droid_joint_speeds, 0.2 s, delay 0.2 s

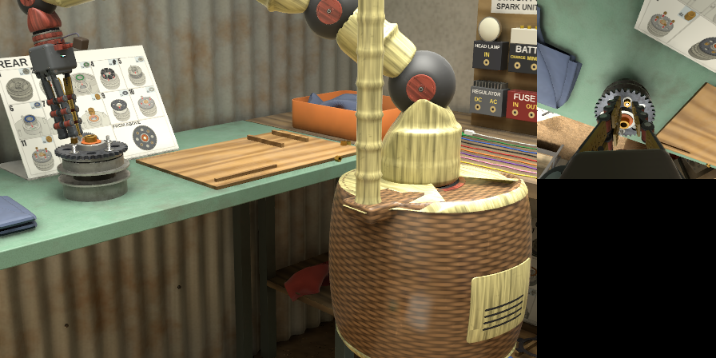R joints -42 50 7 46 5 89 7, 561 517 978, -22 -9 -97, 56 -83 -5, 21. Torso joints 152. Base. Camera -975 1071 1306, 79 -55 -27, -57 -82 -1

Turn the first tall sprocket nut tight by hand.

[0.02, 0.02, 0.01, -0.04, 0.02, 0.03, -2.17, 0.84, 0.000, 0.000, 0.000, 0.00]
